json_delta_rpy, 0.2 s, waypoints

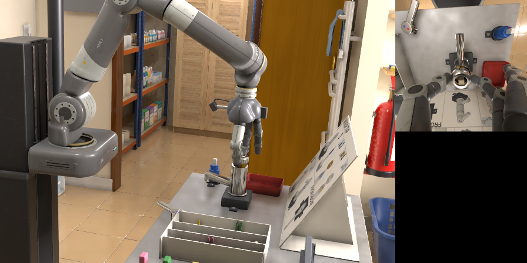R 589 -44 150, 0 0 -100, 19 98 0, 41, tips 0 -34 175, 30 101 174, 0 31 177, -30 94 176. Camera 648 -1448 604, -13 95 -27, 99 15 6

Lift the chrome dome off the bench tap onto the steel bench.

{"arm": {"position": {"x": 0.1, "y": 0.0, "z": 15.9}, "rotation": {"roll": 0.0, "pitch": -0.1, "yaw": -0.1}, "grip": 0.17, "thumb": {"thumb_x": 0.0, "thumb_y": 28.6, "thumb_z": -10.3}, "index": {"index_x": 0.0, "index_y": 0.2, "index_z": -0.1}, "middle": {"middle_x": 0.0, "middle_y": -41.0, "middle_z": -17.9}, "ring": {"ring_x": 0.0, "ring_y": 0.1, "ring_z": -0.1}}}
